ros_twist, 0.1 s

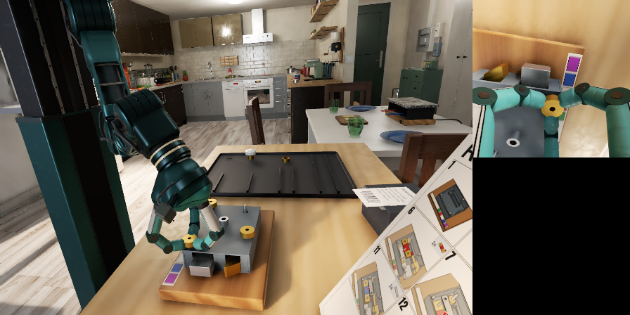R 477 -305 860, 0 0 -100, -97 24 0, 18, tips 0 -17 135, 16 9 135, -14 8 135. Base. Camera 698 -647 1154, -32 89 -33, 95 32 -7

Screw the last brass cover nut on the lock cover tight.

twist: {linear: {x: 0.000, y: 0.000, z: 0.000}, angular: {x: 0.07, y: -0.03, z: -0.31}}
gripper: {position: 0.003}
thumb: {thumb_x: 0.000, thumb_y: 0.000, thumb_z: 0.000}
index: {index_x: 0.000, index_y: 0.000, index_z: 0.000}
middle: {middle_x: 0.000, middle_y: 0.000, middle_z: 0.000}
cmd_vel: {linear: {x: 0.000, y: 0.000}, angular: {z: 0.00}}
